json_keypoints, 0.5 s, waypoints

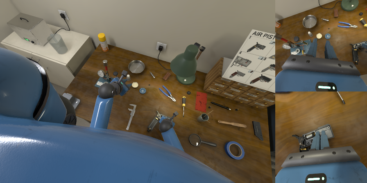R 396 -96 26, 49 -11 -87, -22 -98 0, 7. L 435 227 295, 69 -8 -72, -37 -89 -25, 29. Base. Head 22 63. Camera 89 23 962, 42 17 -89, 37 -93 0
{"right": {"points": [337.2, -83.3, 130.2, 398.9, -83.0, 26.5, 393.1, -108.9, 26.4]}, "left": {"points": [351.4, 237.3, 381.3, 425.6, 205.5, 289.3, 443.6, 248.8, 301.6]}, "base": [0.0, 0.0, 0.000], "head": [0.375, 1.098]}

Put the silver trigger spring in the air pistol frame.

{"right": {"points": [323.0, -79.2, 123.2, 394.3, -85.0, 26.4, 389.9, -104.5, 26.4]}, "left": {"points": [351.6, 237.1, 381.4, 425.9, 205.4, 289.4, 443.8, 248.7, 301.7]}, "base": [0.1, 0.2, 0.000], "head": [0.374, 1.098]}
